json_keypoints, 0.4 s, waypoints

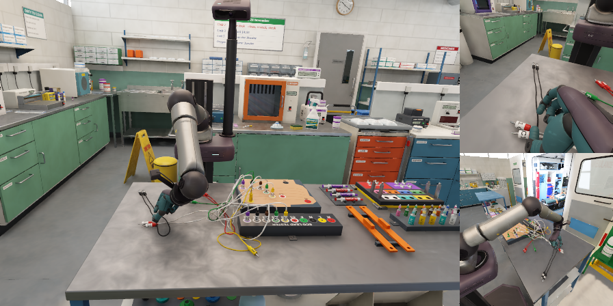R 575 -121 28, 1 -53 -85, -100 -8 4, 12, tips 17 28 106, 17 66 108, 6 43 74, -10 41 66, -21 39 59. Base. Camera 1384 43 506, -95 9 -30, 7 100 5
{"arm": {"points": [573.7, -56.6, 129.5, 590.5, -119.3, 27.3, 559.1, -121.8, 28.6], "thumb": [17.1, 28.0, 106.4], "index": [17.4, 66.0, 107.9], "middle": [5.8, 43.1, 74.0], "ring": [-9.6, 40.6, 66.4], "little": [-21.1, 38.8, 59.2]}, "base": [0.0, 0.0, 0.000]}

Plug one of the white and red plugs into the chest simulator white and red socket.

{"arm": {"points": [574.9, -103.7, 106.1, 592.2, -165.8, 3.6, 560.4, -168.1, 4.6], "thumb": [17.2, 27.7, 107.1], "index": [16.9, 66.3, 107.9], "middle": [5.7, 43.2, 74.2], "little": [-20.6, 38.9, 58.4]}, "base": [0.0, -0.1, 0.000]}
